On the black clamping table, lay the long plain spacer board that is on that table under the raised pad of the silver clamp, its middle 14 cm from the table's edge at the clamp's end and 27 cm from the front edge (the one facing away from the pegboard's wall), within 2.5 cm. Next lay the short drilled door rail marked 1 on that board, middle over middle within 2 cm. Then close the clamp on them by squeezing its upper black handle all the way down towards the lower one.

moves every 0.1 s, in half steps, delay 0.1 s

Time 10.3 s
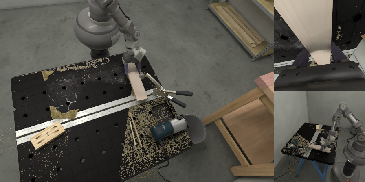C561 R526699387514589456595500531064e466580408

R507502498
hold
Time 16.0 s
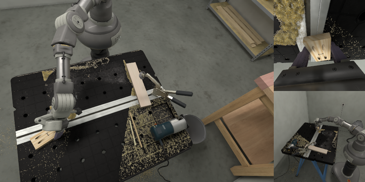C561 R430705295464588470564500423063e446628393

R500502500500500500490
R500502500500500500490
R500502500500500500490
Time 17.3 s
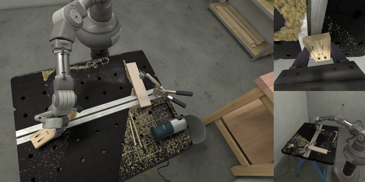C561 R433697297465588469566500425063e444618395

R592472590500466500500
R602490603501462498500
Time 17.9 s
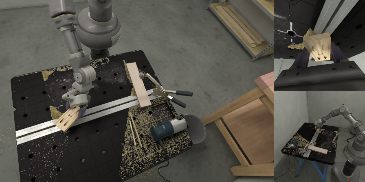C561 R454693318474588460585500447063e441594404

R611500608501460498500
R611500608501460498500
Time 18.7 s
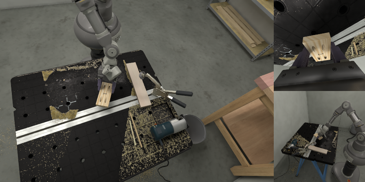C561 R490694352495588453599500489063e450577413

R611500608500460500500e536488503
R611500608503460500500e538492500
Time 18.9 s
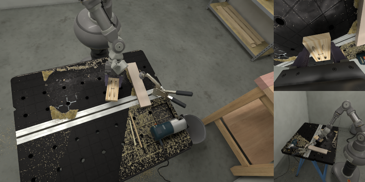C561 R501694363501588452600500503063e454575414

R611500605501460498500e542496498
R612502598501462498500e550504491
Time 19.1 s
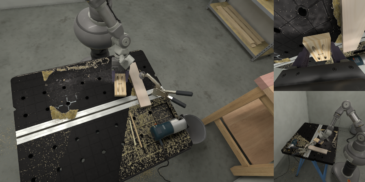C561 R510694372506588453599500514063e457575414

R609506585500466500500e555510485
R597510561500476500500e556518480
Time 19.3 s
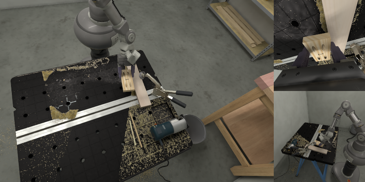C561 R517694378510588454598500522063e459575413

R578514536500484500500e549524480
R550510517
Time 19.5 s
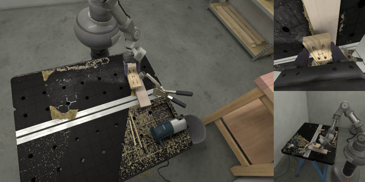C561 R526695383513588455596501529063e466577411

hold
hold
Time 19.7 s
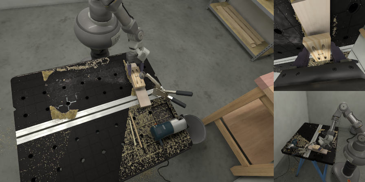C561 R529696384514588455595500530063e467578410

R502500501
hold
hold
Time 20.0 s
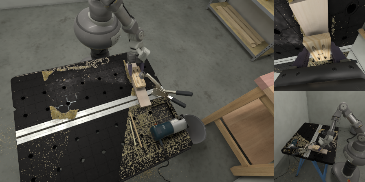C561 R529696384514588455595500531063e468578410

R504502488
R507508475
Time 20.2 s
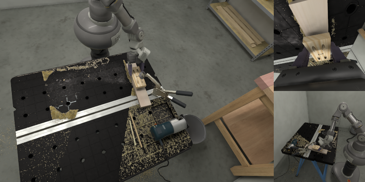C561 R529696384514588455595500531063e468578410

R510514467
R510516467
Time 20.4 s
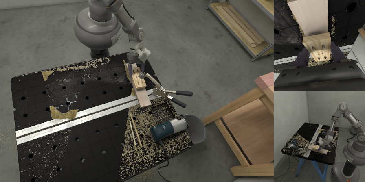C561 R530697382514588455595500531063e469580409

R507518475
R504520485500500500531
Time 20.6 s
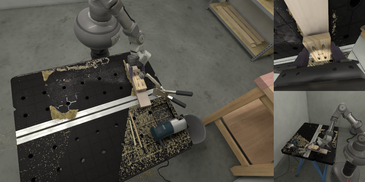C561 R531698379514588455595500531063e469581408

R501516493
hold
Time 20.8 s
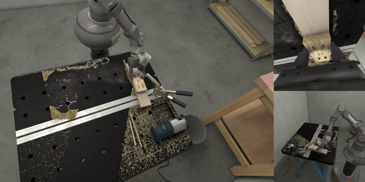C561 R531700378514588455595500531063e470582407

R500502500
hold
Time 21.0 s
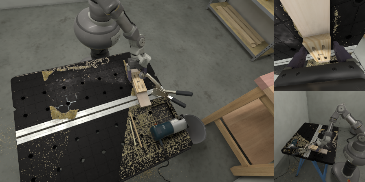C561 R531701378514588455595500531092e470583407

hold
hold
hold
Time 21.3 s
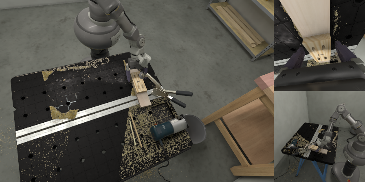C561 R531701378514588455595500531094e470583407

R495482516e490484510
R490460533500500500460e486464525
R486434547500496500460
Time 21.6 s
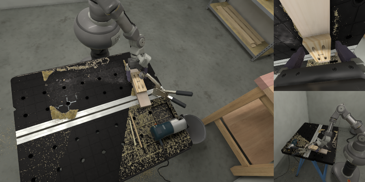C561 R531700378514588455595500531094e470583407

R485416549500492500460
R492396537500482500500e479400595
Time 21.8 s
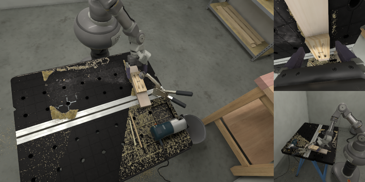C561 R530696382515588455595500531094e468579410

R504380518500472500460e479396611
R533378490498466499460e486416599
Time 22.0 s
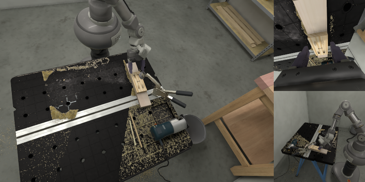C561 R529688385516588456594500534054e467571416

R561388464498462499460e493450561
R588410439498464499460e497494508
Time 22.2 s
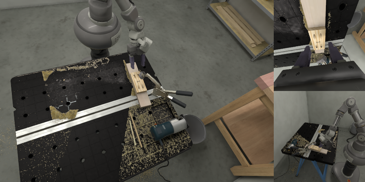C561 R530678386520588457591500543054e465563425

R601426426498466499500e499528466
R607440421498470499467
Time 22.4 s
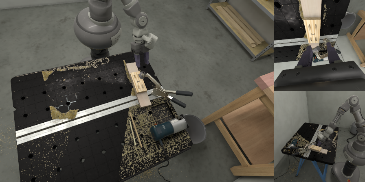C561 R538669380525588460584500554022e465562426

R611446419498472499500
R611452419500472497500
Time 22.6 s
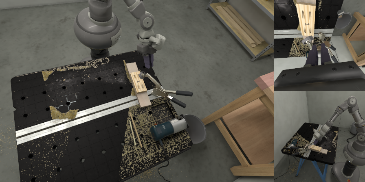C561 R545665376528588461581500559014e465564424

R614458419500474497500
R613468418497476498500
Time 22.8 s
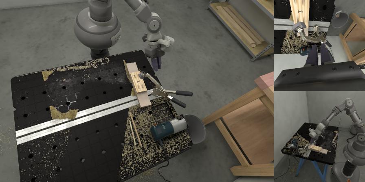C561 R554661369531588463576500565013e466570418

R613478418497478498500
R611490419497480498500
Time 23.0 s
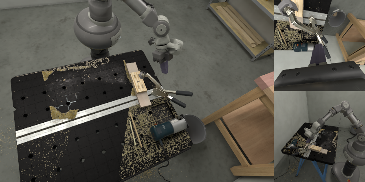C561 R565657361534588466570500571000e473580409

R608502420497482498500
R606514420497486498500
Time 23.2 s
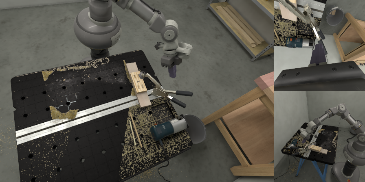C561 R574656354537587468566499575000e479587405

R603520423497488498500
R587522434497490498500
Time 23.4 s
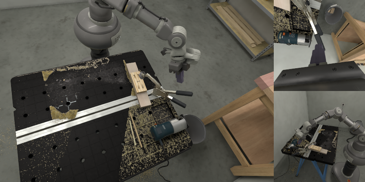C561 R583657348538587470563499578000e487595402

R569518447
R542512469496496499500
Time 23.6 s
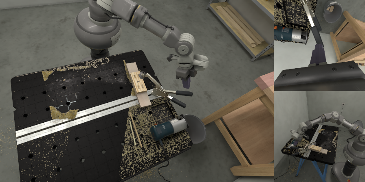C561 R590659343540587471560499580000e495602401

R520506485497498500500
R507502495
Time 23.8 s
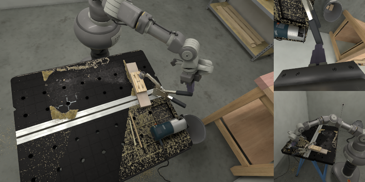C561 R594660340540587471560499580000e498605401

hold
hold
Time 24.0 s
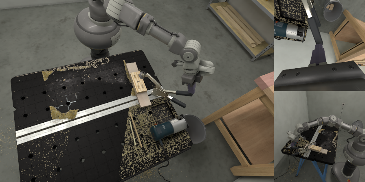C561 R594660340540587471559500580000e498605401

hold
R500510500
R500522500
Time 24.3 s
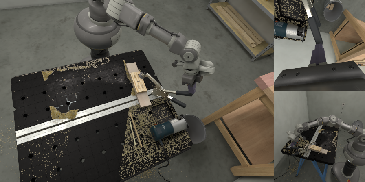C561 R594660340540587471559500580000e499605401

R500528500
R500528500
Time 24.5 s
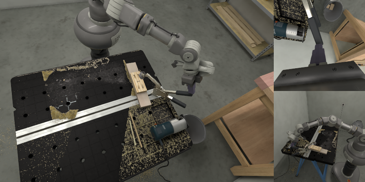C561 R594661340540587470559500580000e499606401

R500528500
R500536500
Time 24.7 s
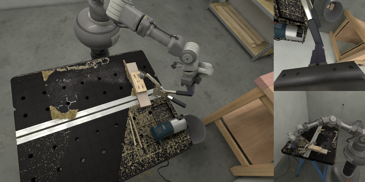C561 R594663340541586470559500580000e498607401

R503542500
R503534500
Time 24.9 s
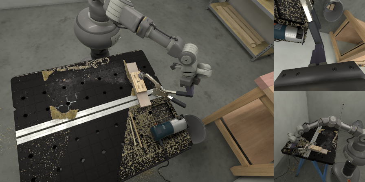C561 R594666339540587470559500580000e498608400

R502534501
R501536498
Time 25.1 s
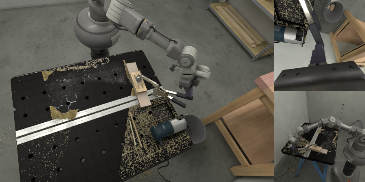C561 R595670339540587470559500580000e499610400

R500538500
R500536500
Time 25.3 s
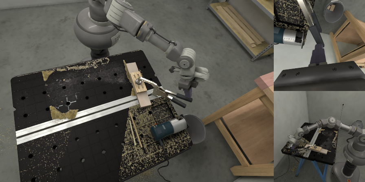C561 R595672339540587471559500580000e499610400

R499534502
R500528500
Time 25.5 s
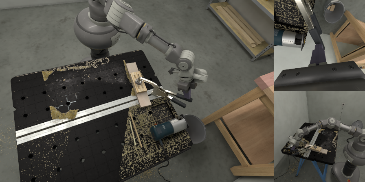C561 R595676339540587470559500580000e499612399

R499530502
R499532502
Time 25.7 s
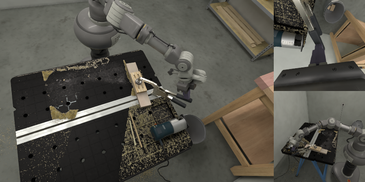C561 R595677339541586470559500580000e499613399

R499526502
R500522500
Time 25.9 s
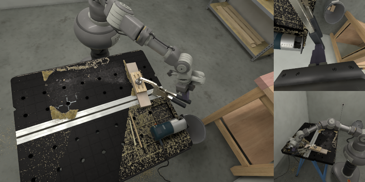C561 R595679339541586470559500580000e499614399

R500524500
hold
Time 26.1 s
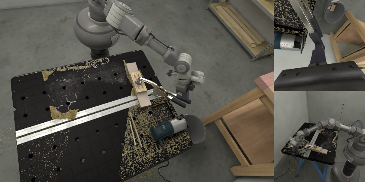C561 R595679339541586470559500580000e499614399

hold
R496502502
R493478505503500502540
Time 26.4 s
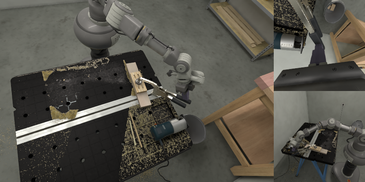C561 R595679339541586470559500580000e499614399

R484446510502500501540
R476410517500500500540
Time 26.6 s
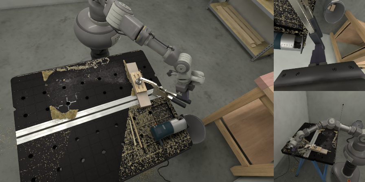C561 R595679340540586470559500580000e499613399

R463394527500500500540
R453394534500500500540
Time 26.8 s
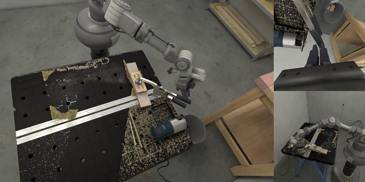C561 R593673341541586470559500580021e496609399

R444398542502500501540
R440404544502500501534
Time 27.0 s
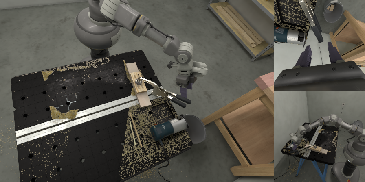C561 R590665343541586470559500580060e492603400

R448420541
R458440531
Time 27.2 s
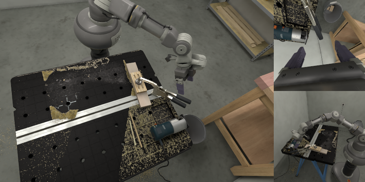C561 R585657347541586470560500580094e486596401

R475462519
hold
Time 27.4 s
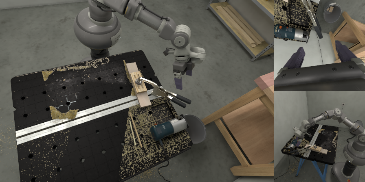C561 R581650350540586470560500580094e480590403

hold
hold
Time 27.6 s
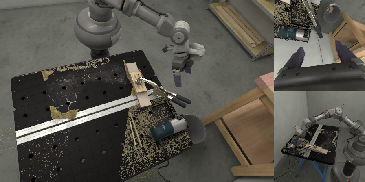C561 R580649350540587470560500580094e480589404

hold
hold
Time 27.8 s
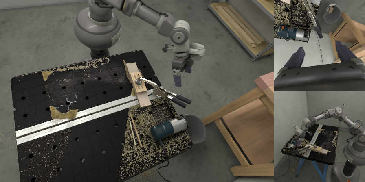C561 R580649350540587471560500580094e480589404

hold
hold
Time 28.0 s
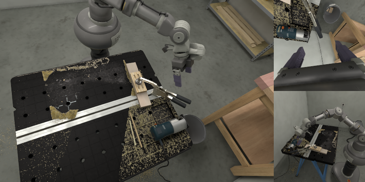C561 R580649350540587471559500580094e480589404

hold
hold
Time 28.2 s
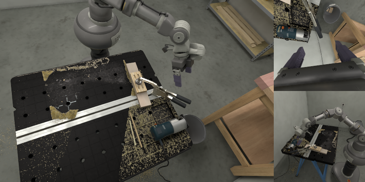C561 R580649350540587471559500580094e480589404

hold
hold
